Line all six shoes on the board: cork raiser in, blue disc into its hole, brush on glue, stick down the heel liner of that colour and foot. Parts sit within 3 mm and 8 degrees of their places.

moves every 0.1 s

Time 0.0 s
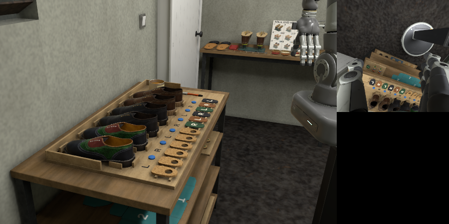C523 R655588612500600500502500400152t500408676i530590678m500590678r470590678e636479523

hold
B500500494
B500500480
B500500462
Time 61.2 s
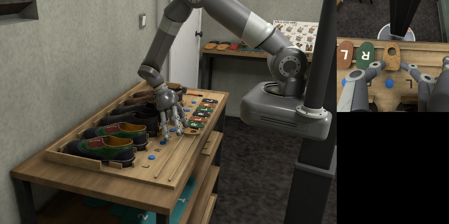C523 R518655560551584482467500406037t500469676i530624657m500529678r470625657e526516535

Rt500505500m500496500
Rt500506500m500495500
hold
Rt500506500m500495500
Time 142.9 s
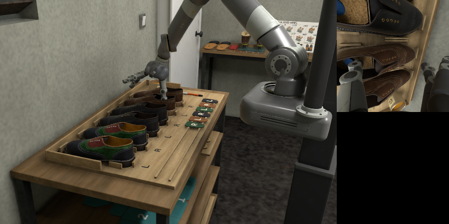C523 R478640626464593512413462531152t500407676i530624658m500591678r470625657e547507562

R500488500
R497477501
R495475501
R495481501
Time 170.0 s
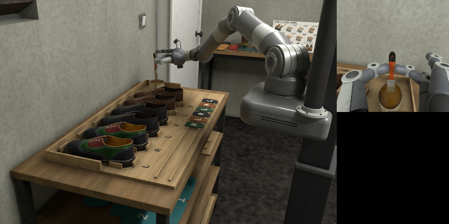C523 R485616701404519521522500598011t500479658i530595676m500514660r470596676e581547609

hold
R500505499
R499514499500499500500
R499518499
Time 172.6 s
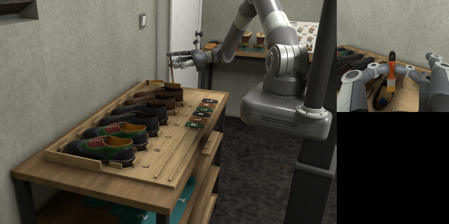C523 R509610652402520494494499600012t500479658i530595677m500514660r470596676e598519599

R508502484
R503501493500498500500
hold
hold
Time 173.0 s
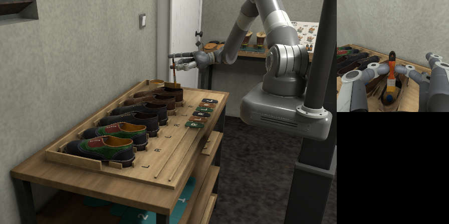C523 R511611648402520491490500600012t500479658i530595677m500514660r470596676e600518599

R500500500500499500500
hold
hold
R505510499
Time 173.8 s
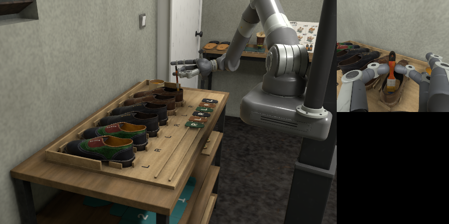C523 R515622648403520490489500599012t500479658i530595677m500514660r470596676e602526603

R500513500
R492506505
R484502509
R478500510
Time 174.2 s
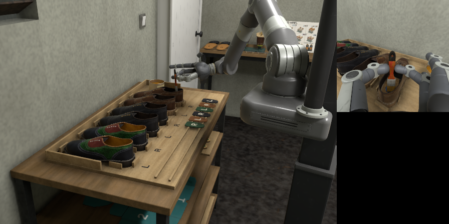C523 R512626650403520489489500599012t500479658i530595677m500514660r470596676e600530605

R476499508
R476499504
R478499500
R485500494
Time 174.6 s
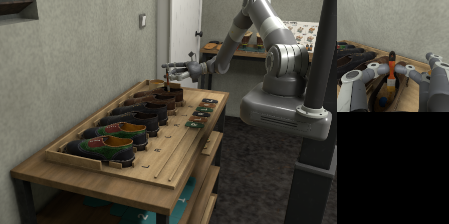C523 R502625652403520489489500599012t500479658i530595677m500514660r470596676e594532606

R494500489
R505499486
R515499486
R522500489
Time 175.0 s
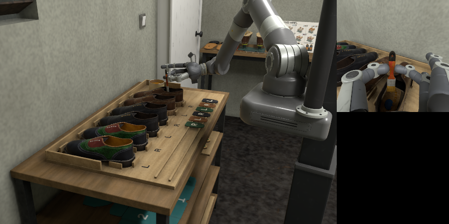C523 R503625646403520490490500599012t500479658i530595677m500514660r470596676e596529605

R524500493
R524500498
R521500502
R507500504
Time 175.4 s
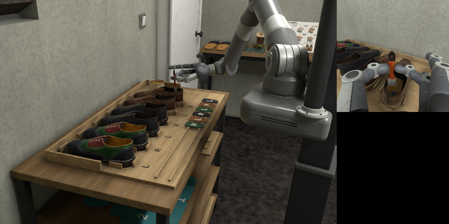C523 R513625645403520490490500599011t500479658i530595677m500514660r470596676e601527604

R491500507
R480501507
R477500508
R480499507
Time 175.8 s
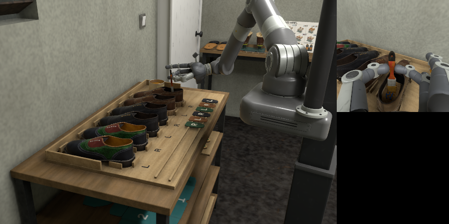C523 R507625648403520489489500599011t500479658i530595677m500514660r470596676e598530605

R484500505
R491500503
hold
hold
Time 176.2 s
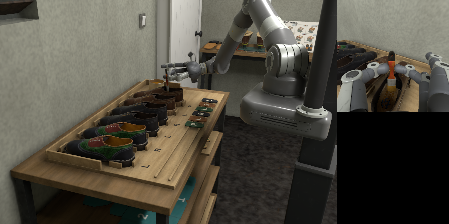C523 R502626650403520489489500599011t500479658i530595677m500514660r470596676e595531606

hold
hold
R501488499
R503475498
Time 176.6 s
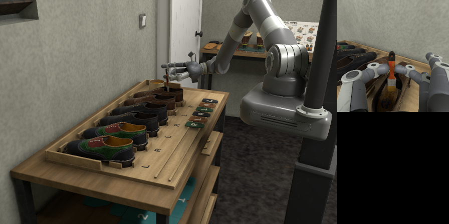C523 R503624650403520490490500599011t500479658i530595677m500514660r470596676e595529605

R508467493500499500500
R510466489500497500500
R506475487500496500500
R500487484500495500500
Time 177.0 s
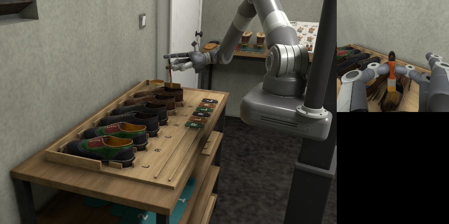C523 R506610645403520487487500599011t500479658i530595677m500514660r470596676e597519599

R496493478500493500500
R495495472500491500500
R495497474500492500500
R496499479499494500500e494498498
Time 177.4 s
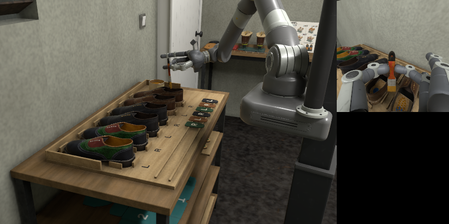C523 R504608635405521477476500597011t500479658i530595677m500514660r470596676e597516597

R496501477500493500500
R495502473500491501500
R495504475500492501500
R497507480500494500500
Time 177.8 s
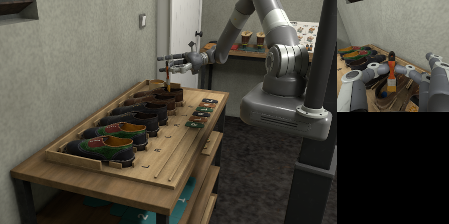C523 R502609624408520467466500594011t500479658i530595677m500514660r470596676e595516596

R502514484500495500500
R507523487500496500500
R510529492
R511529497500499500500
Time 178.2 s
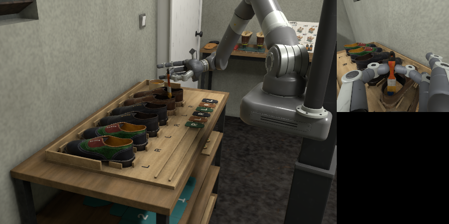C523 R504618618410520462461500592011t500479658i530595677m500514660r470596676e595521600

R507523500
R501515501
R492507503
R484502507500500499500
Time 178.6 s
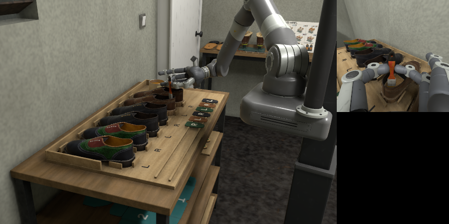C523 R505626619410520461460500592011t500479658i530595677m500514660r470596676e595527603

R479500509
R478500508
R478499505
R478499502
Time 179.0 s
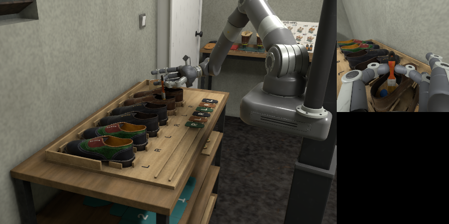C523 R496626622410520461460500592011t500479658i530595677m500514660r470596676e589530604

R482499496
R490500491
R499500487
R507500487
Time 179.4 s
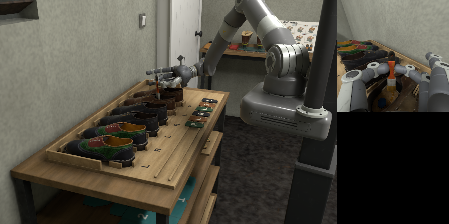C523 R491626619410520461460500592011t500479658i530595677m500514660r470596676e587529603

R515500489
R520499492
R523499496
R523500499
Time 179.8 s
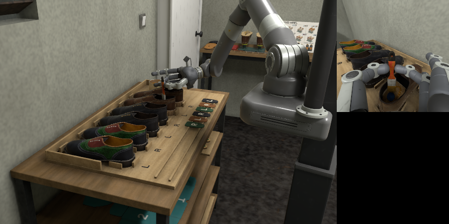C523 R499625615410520462461500592011t500479658i530595677m500514660r470596676e592526602

R519500501
R512500503
R498500504
R485500506
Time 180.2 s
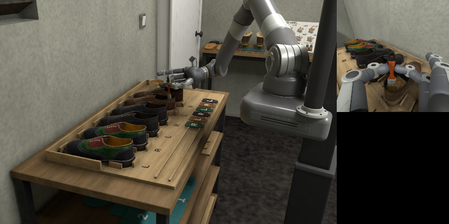C523 R503625616410520461461500592011t500479658i530595677m500514660r470596676e594526603

R478500507
R478500507
R482500506
R486500504
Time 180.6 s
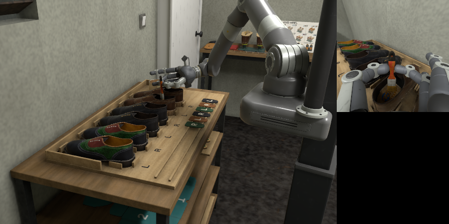C523 R494626619410520461460500592011t500479658i530595677m500514660r470596676e589529604

R492500502
hold
hold
hold
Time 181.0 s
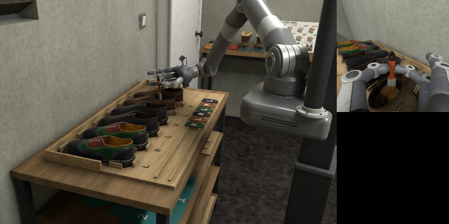C523 R492626620410520461460500592011t500479658i530595677m500514660r470596676e588529604

hold
R501487500
R503474499
R508467494500499500500
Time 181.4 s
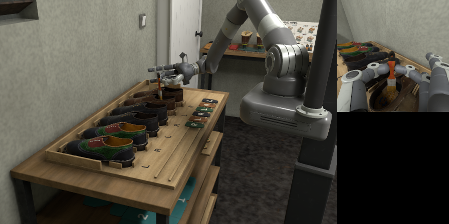C523 R493620620410520461460500592011t500479658i530595677m500514660r470596676e589525601

R511467488500498500500
R506475486500497500500
R500486484500495500500
R495493478499493501500e493495495
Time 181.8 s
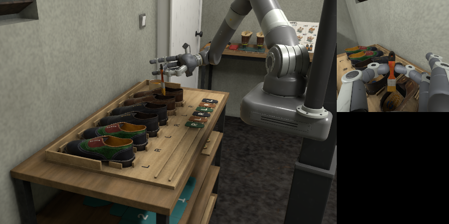C523 R496610614412521458457500590011t500479658i530595677m500514660r470596676e591515596

R494495472499491501500
R495497474500492500500
R496499478500494500500
R496501477500493500500
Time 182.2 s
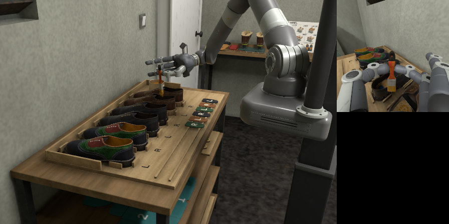C523 R493608602417520448447500585011t500479658i530595677m500514660r470596676e588514594

R495503473500492500500
R495504474500492500500
R496506480500494500500
R501514485500495500500
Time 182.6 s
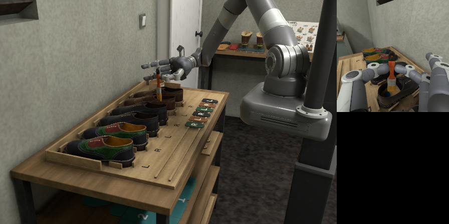C523 R492610592423520440438500579011t500479658i530595677m500514660r470596676e585515594

R507523487500496500500
R510529492
R510530497
R506523499
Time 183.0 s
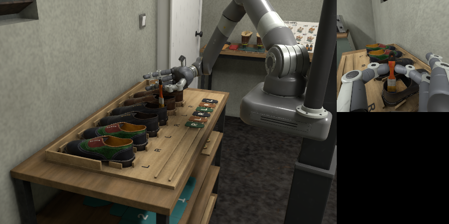C523 R495622588425520437436500577011t500479658i530595677m500514660r470596676e585522599

R501514501
R492506505
R484502509
R479500510
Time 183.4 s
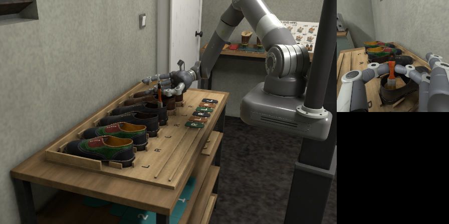C523 R492626590425520437436500576011t500479658i530595677m500514660r470596676e582527601

R477500508
R476499504
R478499501
R485500493
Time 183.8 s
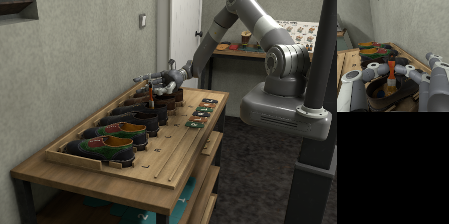C523 R482625592425520437435500576011t500479658i530595677m500514660r470596676e577530601

R493500487
R505500485
R515500487
R522499491
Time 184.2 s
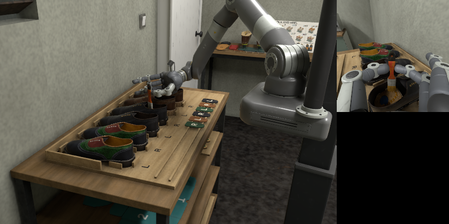C523 R483626587425520437436500577011t500479658i530595677m500514660r470596676e577527600

R524499494
R524500499
R520500503
R506500505
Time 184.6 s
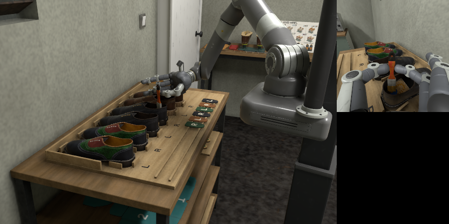C523 R493625586425520437436500577011t500479658i530595677m500514660r470596676e583525600

R491500506
R480501506
R478500507
R480499507
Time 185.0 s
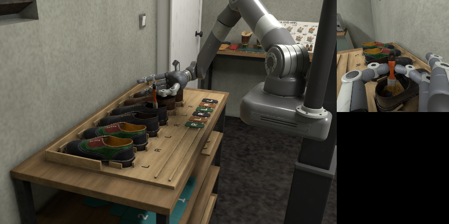C523 R487626588425520437435500576011t500479658i530595677m500514660r470596676e580527601

R484500506
R491500503
hold
hold
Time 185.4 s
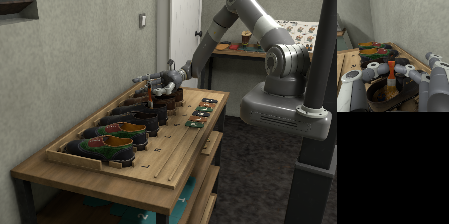C523 R482626590425520437435500576011t500479658i530595677m500514660r470596676e577529601

hold
hold
R502487499
R504474498
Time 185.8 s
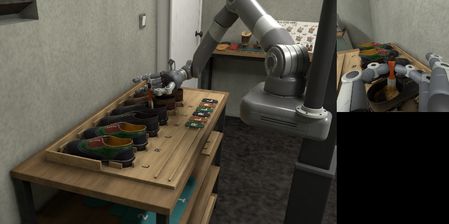C523 R483624590425520437436500577011t500479658i530595677m500514660r470596676e578527600

R508467492500499500500e505471484
R509467486500498500500
R505476484500497500500
R500487482499495500500
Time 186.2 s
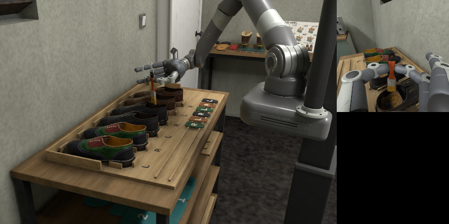C523 R486610585426521436434500575011t500479658i530595677m500514660r470596676e580515593

R495495473499493500500
R491499463500491500500
R490502455500490501500
R491505454500489500500
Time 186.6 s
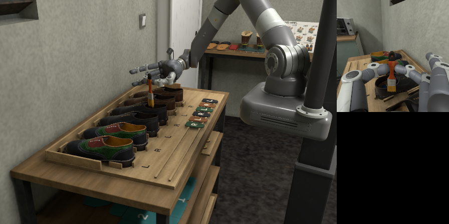C523 R483610570435520427425500567011t500479658i530595677m500514660r470596676e576514591

R493505465500491500500
R496503479500495500500
R499501491
hold
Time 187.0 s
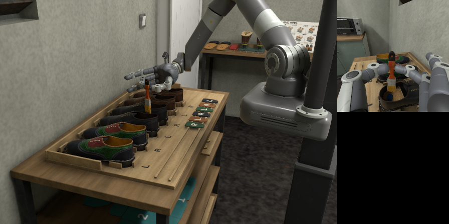C523 R481611559441520422420500560011t500479658i530595677m500514660r470596676e571515590

hold
hold
hold
R505510500
R510521500
